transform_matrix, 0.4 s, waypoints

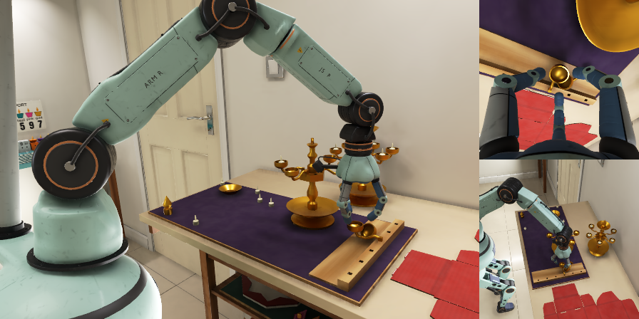R 432 -342 81, 0 0 -100, 98 -22 0, 50, tips 0 -33 146, 29 16 147, -29 16 146. Base. Camera -299 -571 418, 76 60 -25, 60 -79 -6
matrix: 0.219 0.976 0.002 0.432 0.976 -0.219 0.002 -0.342 0.003 0.002 -1.000 0.081; gripper: 0.050; thumb: 0.000 -0.033 0.146; index: 0.029 0.016 0.147; middle: -0.029 0.016 0.146
base: 0.000 0.000 0.000

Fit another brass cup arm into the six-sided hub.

matrix: 0.219 0.976 0.002 0.431 0.976 -0.219 0.002 -0.342 0.003 0.002 -1.000 0.056; index: 0.029 0.016 0.146
